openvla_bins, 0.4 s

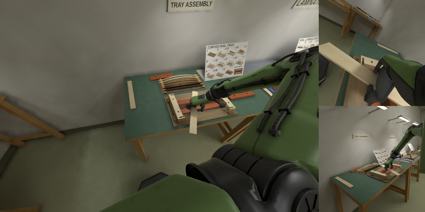R 228 29 707, 0 62 78, -98 -17 14, 21, tips 17 22 106, 17 72 107, 6 44 66, -10 38 59. Base. Head -23 52. Camera 655, 0 -62 -78

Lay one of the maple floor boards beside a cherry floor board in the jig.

128 128 128 128 128 128 17 128 128 128 128 128 128 128 128 128 128 128 128 118 129 104 128 128
